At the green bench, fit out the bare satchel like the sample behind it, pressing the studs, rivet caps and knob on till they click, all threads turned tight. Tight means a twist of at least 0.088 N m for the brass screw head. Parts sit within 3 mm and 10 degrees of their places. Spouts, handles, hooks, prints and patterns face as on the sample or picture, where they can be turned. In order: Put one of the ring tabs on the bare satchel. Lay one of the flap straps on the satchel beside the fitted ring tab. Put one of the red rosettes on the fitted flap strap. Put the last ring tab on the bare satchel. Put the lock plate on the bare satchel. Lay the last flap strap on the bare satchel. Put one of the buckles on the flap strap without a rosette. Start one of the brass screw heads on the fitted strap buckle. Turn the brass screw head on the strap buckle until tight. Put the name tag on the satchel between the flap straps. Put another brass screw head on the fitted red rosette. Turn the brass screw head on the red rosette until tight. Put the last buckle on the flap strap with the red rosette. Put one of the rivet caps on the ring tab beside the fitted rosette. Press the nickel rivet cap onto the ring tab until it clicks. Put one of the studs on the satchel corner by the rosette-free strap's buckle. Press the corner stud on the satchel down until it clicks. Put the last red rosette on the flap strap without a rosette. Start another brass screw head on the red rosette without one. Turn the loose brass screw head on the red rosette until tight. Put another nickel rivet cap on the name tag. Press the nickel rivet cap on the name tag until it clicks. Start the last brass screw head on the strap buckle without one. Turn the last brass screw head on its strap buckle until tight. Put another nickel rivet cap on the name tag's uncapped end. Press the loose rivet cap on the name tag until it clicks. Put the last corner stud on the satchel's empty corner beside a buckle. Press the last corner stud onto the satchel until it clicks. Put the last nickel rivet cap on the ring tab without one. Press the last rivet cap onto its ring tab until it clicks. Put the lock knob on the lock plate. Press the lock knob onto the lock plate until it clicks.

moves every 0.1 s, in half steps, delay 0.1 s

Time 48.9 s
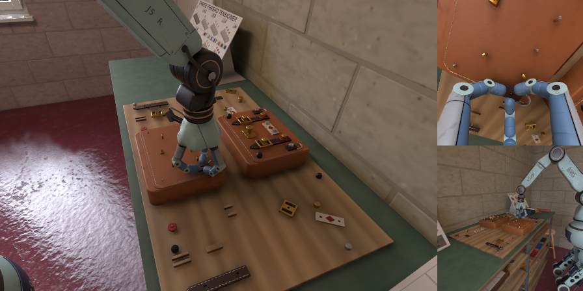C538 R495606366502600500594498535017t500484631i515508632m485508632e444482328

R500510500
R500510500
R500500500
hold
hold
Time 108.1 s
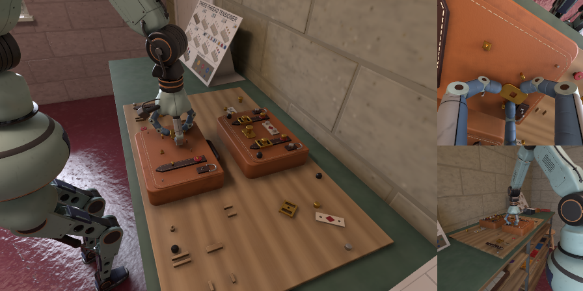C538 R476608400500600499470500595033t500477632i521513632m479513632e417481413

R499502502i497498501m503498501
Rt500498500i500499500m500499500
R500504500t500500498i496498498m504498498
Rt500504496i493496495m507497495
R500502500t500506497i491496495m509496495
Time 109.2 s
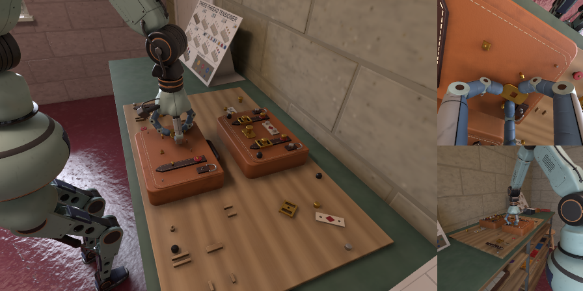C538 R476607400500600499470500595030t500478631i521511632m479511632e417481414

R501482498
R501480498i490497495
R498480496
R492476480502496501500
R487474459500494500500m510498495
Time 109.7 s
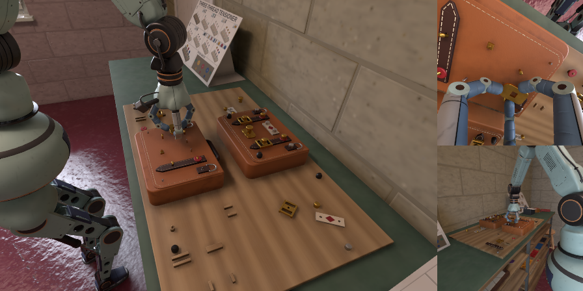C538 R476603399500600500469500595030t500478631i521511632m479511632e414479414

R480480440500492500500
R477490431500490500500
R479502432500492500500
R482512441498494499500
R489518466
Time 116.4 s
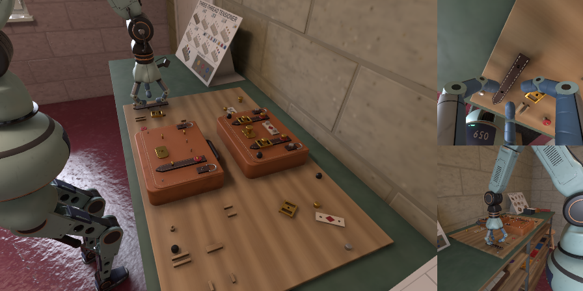C538 R445615459498600502535503406039t500472632i524514632m476514632e404477439

R500522500
R500514500
hold
R500502500
hold
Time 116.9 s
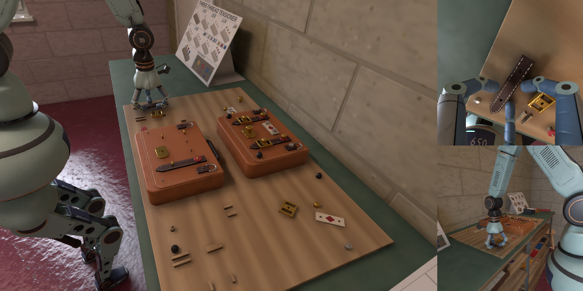C538 R445620460498600503535503406039t500472632i524514632m476514632e408480441

hold
Rt500506499
Rt500503503
Rt500503502
Rt500503502
Rt500505500
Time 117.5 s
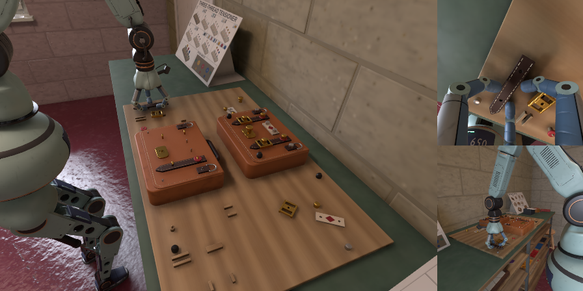C538 R445620460498600503535503406036t500477634i524514632m476514632e408480441

Rt500505500
Rt500505500
Rt500505500
Rt500505499
Rt500506499
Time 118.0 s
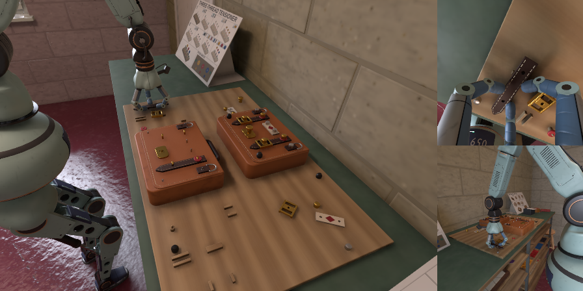C538 R445620460498600503535503406033t500482635i524515632m476515632e408480441

Rt500507498
Rt500507497m500498500
R500500500t500507497
R500492500t500507497i500497500
R501484496
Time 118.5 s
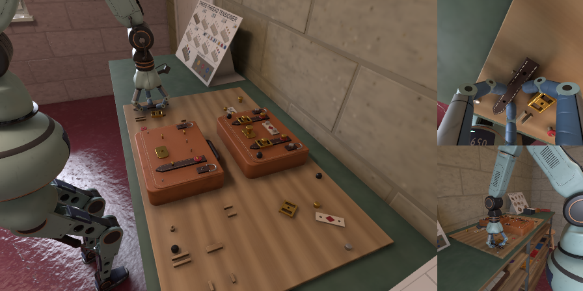C538 R445619460498600503535503406032t500486635i524517633m476517633e407479441

R508474481
R516468463498500499500
R527466441
R532468422
R540468411
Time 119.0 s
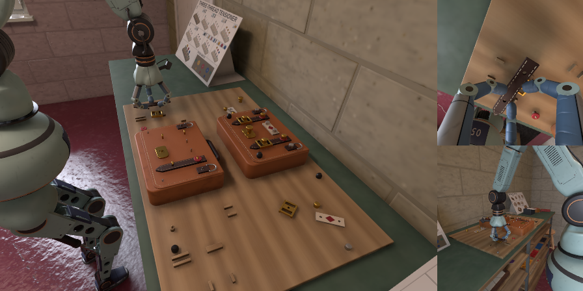C538 R449612450499600502535503406032t500486635i524517633m476517633e404476435

R542470405498500499500
R541470402
R541468402496500499500
R543468403
R544470404
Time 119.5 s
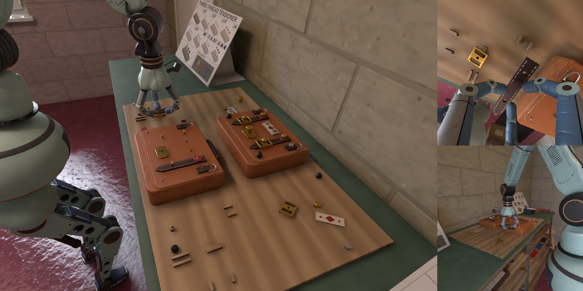C538 R461603424499600502535502406032t500486635i524517633m476517633e404473424

R542472405
R540476411
R532486425497500498500
R524498444
R516510467
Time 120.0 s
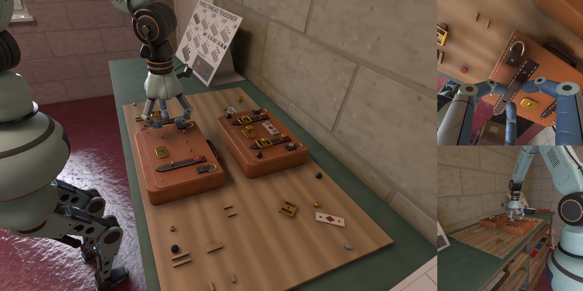C538 R472597399500600501535500406032t500486635i524517633m476517633e409475414

R506518487
R501512498
hold
hold
hold
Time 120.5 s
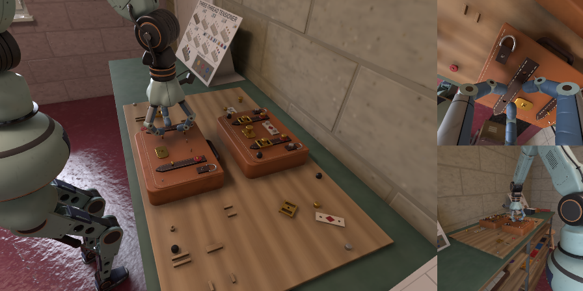C538 R472600398500600500535500406032t500486635i524517633m476517633e410476413

R502504501502500501500
R501508503505500503500
R498510503507500505500
R498510503508500503500
R499508502
R500506500502502501500
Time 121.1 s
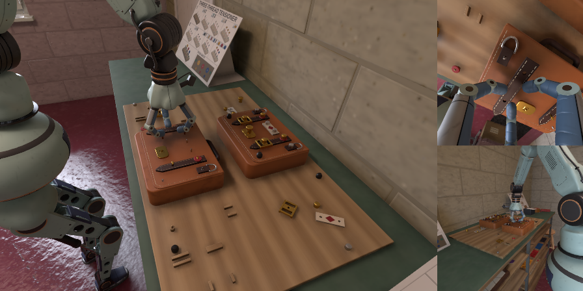C538 R472602399498600505535505407032t500486635i524517633m476517633e413478412

R500508500
R500510500500500500500
R500510500
R500510500
R500510500
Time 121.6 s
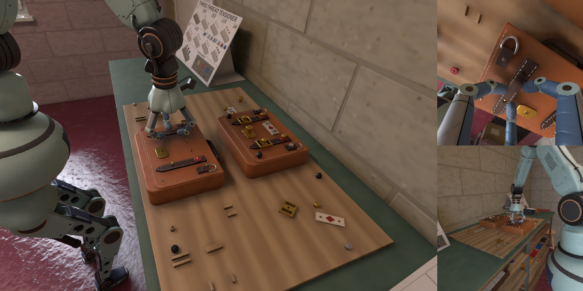C538 R472604399497600505535506406032t500486635i524517633m476517633e414479412

R500510500
R500512500
R500510500
hold
R500502500
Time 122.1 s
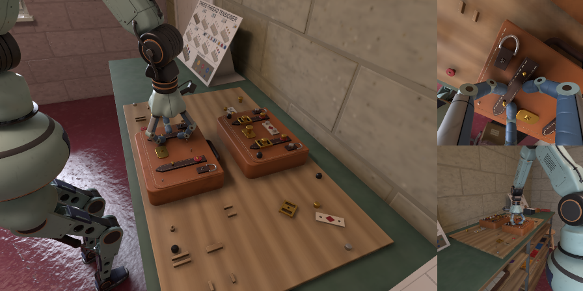C538 R472607399497600505535506406032t500486635i524517633m476517633e416480412

hold
hold
Rt500504499i500498500m500498500
R501500498t500501500i500499500m500499500
R501498496t500498500i501501500m499501500
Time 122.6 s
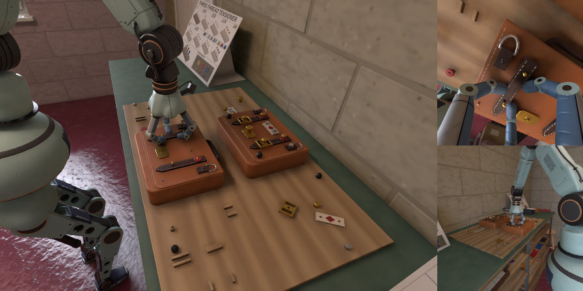C538 R472607399497600505535506406032t500486636i524517633m476517633e416480412

R501500496t500496499i504502500m497502500
R502500497t500491498i506503504m493503504
R502500497t500484499i504501502m496501502
Rt500488498i500497499m500497499
Rt500495498i499497497m502497497
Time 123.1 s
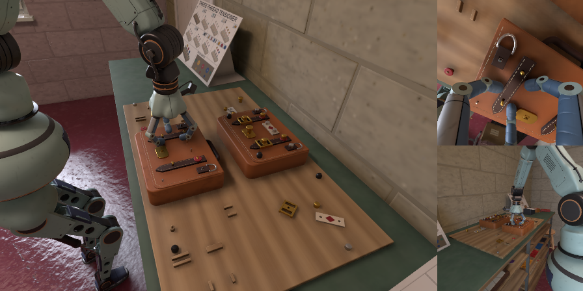C538 R473607398497600505535506406045t500476635i528519635m472519635e416480411

Ri498497497m502497497
Ri497498499m503498499
R500496500t500498500i501500500m499500500
R500482500
R497468505500498500500
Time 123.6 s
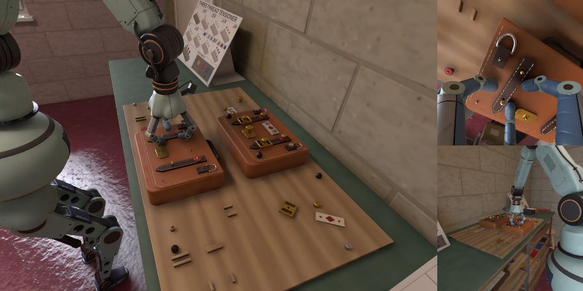C538 R473605398497600505535506406045t500469633i527515632m473516632e415480411

R489464526500488500500
R480468550500474500500
R476486566498460499500
R474506572498448499500
R473516574498438499500
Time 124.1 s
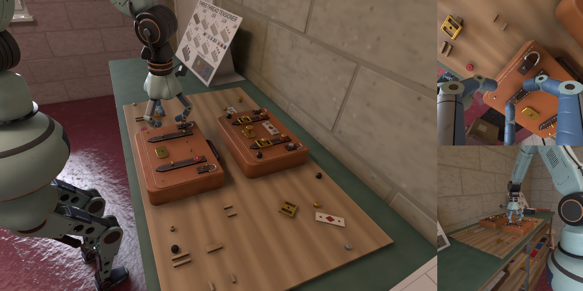C538 R467600411497600503560504420047t500469633i528516632m473516633e408475418

R470518574498430499500
R472518573498428499500
R472518573499428497500
R472518573499430497500
R473518571501430498500
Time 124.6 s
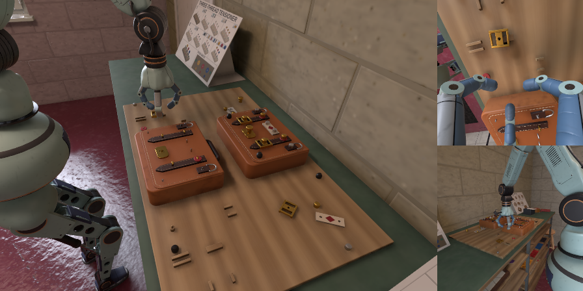C538 R460605430498600499596502474047t500469633i528516632m473516633e405474427

R474516569501434498500
R476514563501442498500
R482512551501456498500
R486508534501468498500
R493504517503482499500
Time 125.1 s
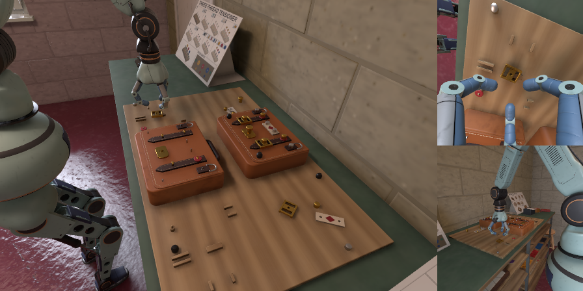C538 R454608445500600499598500520047t500469633i528516632m473516633e404475432

hold
hold
R499512502500502500500
R498526503
R498532503
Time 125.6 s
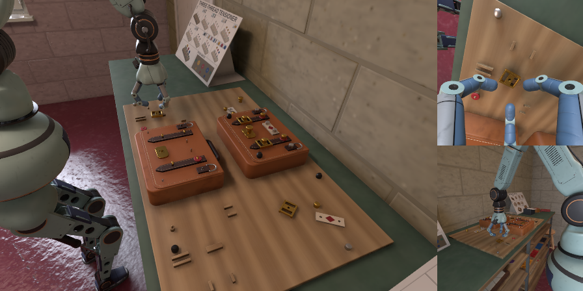C538 R453610447500600500597500524047t500469633i528516632m473516633e404475433

R498532503
R498532503
R499530502
R500522500
R500514500
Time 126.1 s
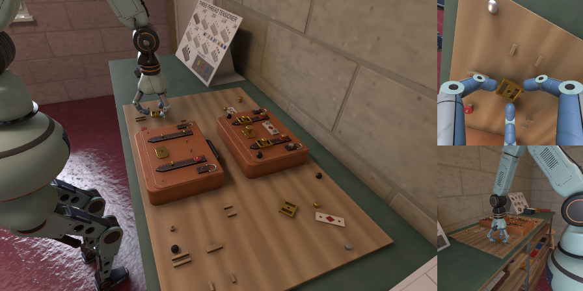C538 R453619447500600500597500524047t500469633i528516632m473516633e410479436

hold
hold
hold
Rt500504500i496498500m504498500
hold
Ri496498500m504498500
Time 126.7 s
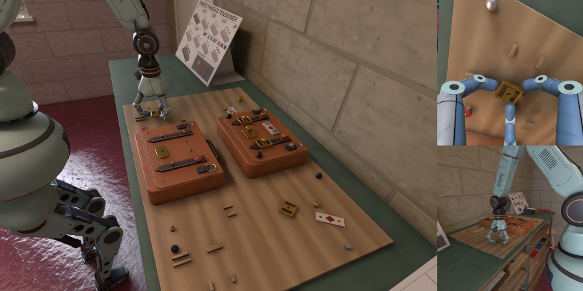C538 R453620447500600500597500524041t500471633i525514632m475515633e411480436

Rt500502499i499500499m501499499
Rt500505498i496498498m504497498
Rt500507497i493496496m507496496
Rt500507497i491495496m509495496
hold
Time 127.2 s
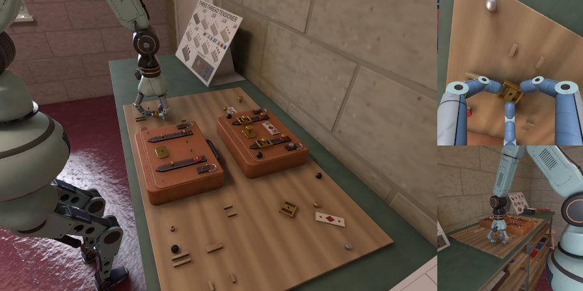C538 R453620447500600500597500524033t500477631i523512631m477512631e411480436

Rt500503499
Rm509498496
Rt500501500i492499497m508499497
Rt500499500i493501498m507499497
Ri494502498m506500498
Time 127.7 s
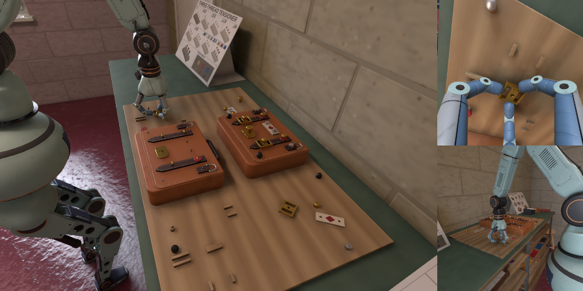C538 R453620447500600500597500524032t500479631i523511631m477511632e411480436

R500496500t500498501i496502499m504501499
R500488500t500499500i497500499m503500499
R501474496t500498502i499500501m502501501
R504460488
R502468489i498500501
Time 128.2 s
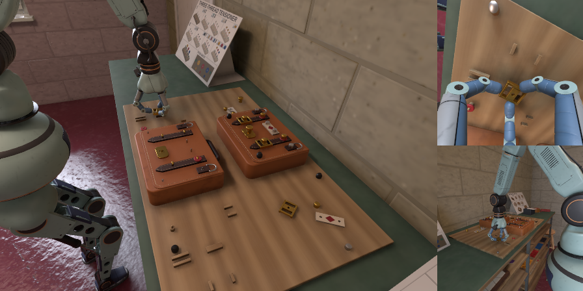C538 R453615446500600500597500524035t500476632i523513633m477513633e408477434

R501488496m502500500
hold
Ri497500499
hold
Rm503500499
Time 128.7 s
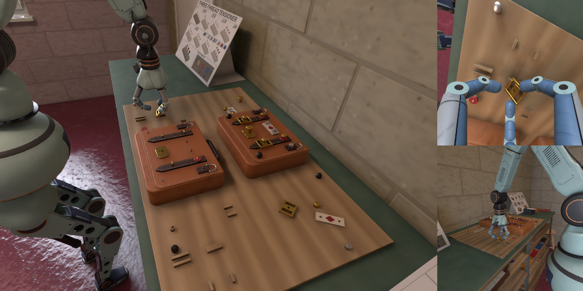C538 R453613446500600500597500524035t500475633i523513634m477513634e407477434

R497500501
R493500500i497499498m503499498
R491502499
R488504499
R488506499i496499498m504499498
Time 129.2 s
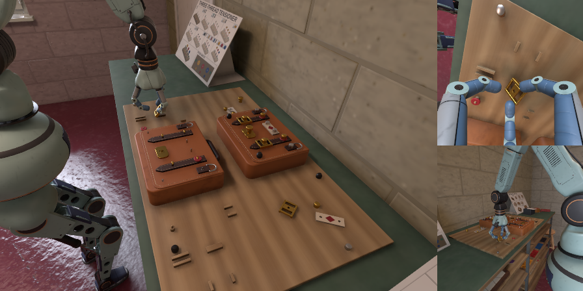C538 R452613445500600500597500524035t500475633i523512633m477512633e406476434

R493508500
R499510502
R508512503i496500498
R512512504m505500498
R513512502i495500498
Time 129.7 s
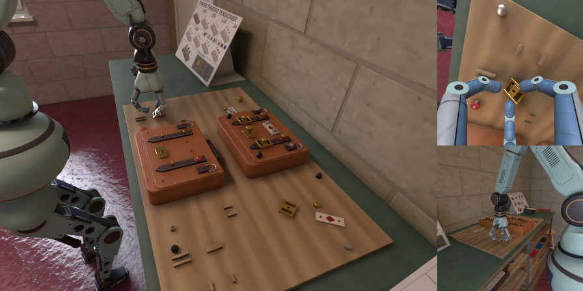C538 R451616446500600500597500524035t500475633i523512633m477512633e408477434

R511512502
R509510501
R504508501
R502504501i495500497
R500502500i494500497m506499497
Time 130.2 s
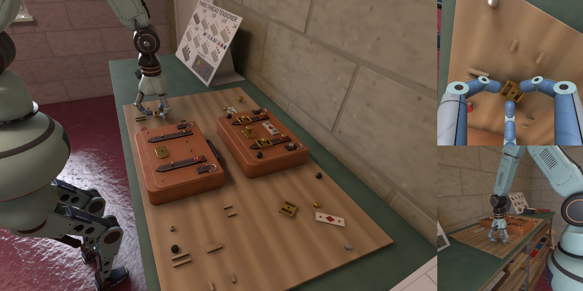C538 R454619446500600500597500524035t500475633i523512633m477513633e411480435

R500502500
hold
hold
Rt500494500i498502498m501503498
R502502501i499503498
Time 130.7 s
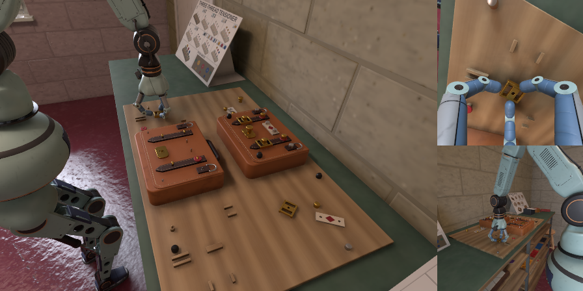C538 R454619446500600500597500524036t500474633i523513632m477513632e411480435

R506504502i500503498m500503498
R507506500i501502499m500502499
R506510499i501501500m499501500
R503510499m498500501
Ri501500501m498500501
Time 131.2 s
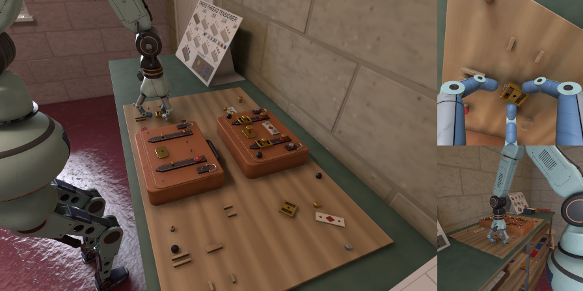C538 R455621446500600500597500524042t500469633i524516631m476516631e413481436

Ri502500501m498499501
Ri502499501
hold
Rt500504500i496497501m504497501
Rt500510500i491494501m509495501
Rt500506500
Rt500504500i501500500m500500499
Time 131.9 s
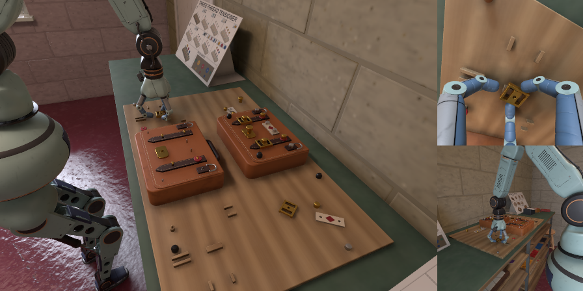C538 R455621446500600500597500524037t500474633i523513633m477513633e413481436

Rt500502500
Rt500503500
Rt500503499
Rt500499499i496499498m503499499
Rt500501498i493497497m506497498
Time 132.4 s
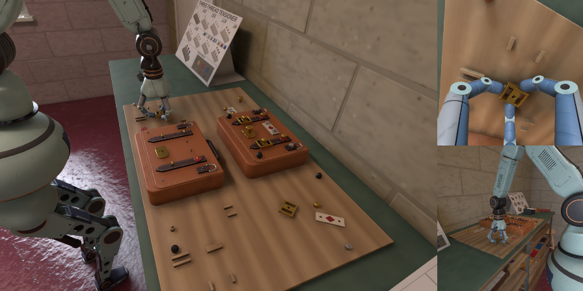C538 R455621446500600500597500524033t500480633i524513633m477513632e413481436

Rt500503497i490495495m509495496
Rt500505497i490495495m510495495
Rt500504498
hold
hold
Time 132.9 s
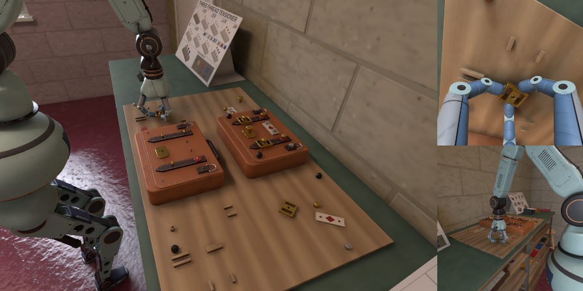C538 R455621446500600500597500524029t500480631i522511632m478511632e413481436

R500496500
R500492500
R500486500m509497495
R498484499
R498482499
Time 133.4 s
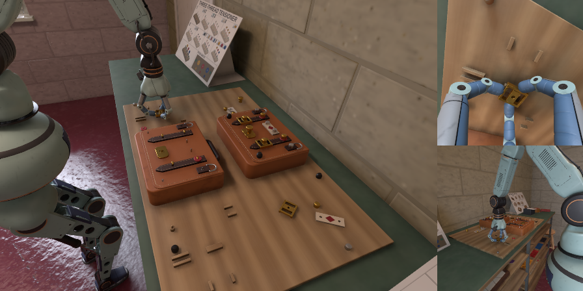C538 R455619446500600500597500524029t500480631i522511632m478511632e412480435

R499478497
R505472482500498500500
R507468461
R513466436500496500500
R517468419502494501500
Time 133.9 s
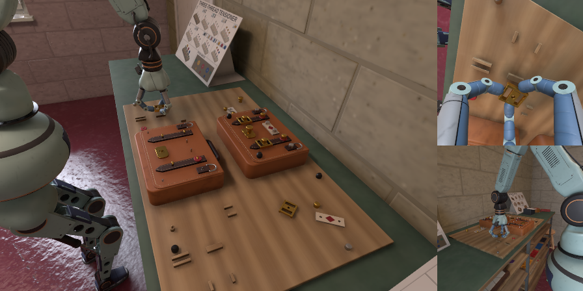C538 R456612440500600500597500525029t500480631i522511632m478511632e407476430

R520470412502492501500
R520472412500492500500
R517472412500492500500t500503499i490497495m509498496
R517472412500492500500
R520474412500492500500
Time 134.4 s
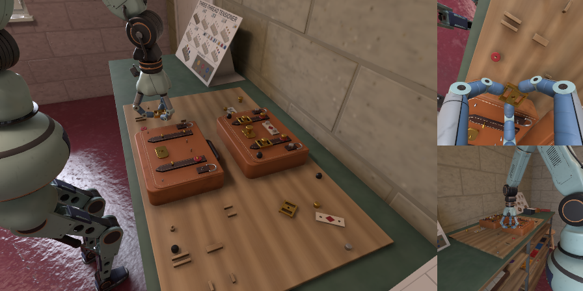C538 R461603417500600502595499532029t500480631i522511632m478511632e405473420

R519476413500492500500
R516486424500494500500i490498495
R512498440
R507512466
R502518487
